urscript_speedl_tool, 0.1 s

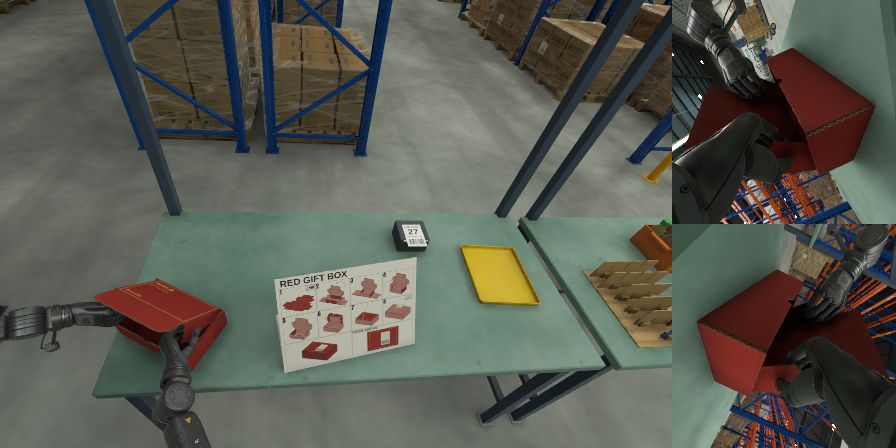R -312 894 433, 35 28 89, -93 -1 37, 0, tips 16 42 122, 22 55 124, 4 54 124, -12 60 121, -24 55 109. L -518 894 517, 40 31 86, -91 0 42, 0, tips 15 -41 122, 20 -57 125, 5 -55 124, -12 -62 120, -26 -55 109. Base. Camera 1014, 7 71 70, 100 -9 0

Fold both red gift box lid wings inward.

speedl(in_tool([0.000, 0.000, 0.000, 0.00, 0.00, 0.00]), a=5) # right
rq_move(255) # right
set_thumb([0.000, 0.000, 0.000]) # right
set_index([0.000, 0.000, 0.000]) # right
set_middle([0.000, 0.000, 0.000]) # right
set_ring([0.000, -0.010, 0.000]) # right
set_little([-0.018, 0.002, 0.004]) # right
speedl(in_tool([0.046, 0.007, -0.131, 0.23, 0.45, 0.02]), a=5) # left
rq_move(248) # left
set_thumb([0.001, 0.016, -0.001]) # left
set_index([0.000, -0.012, -0.001]) # left
set_middle([0.000, -0.010, 0.001]) # left
set_ring([0.000, -0.011, 0.000]) # left
set_little([-0.002, -0.013, 0.000]) # left
set_base([0.000, 0.000, 0.00])
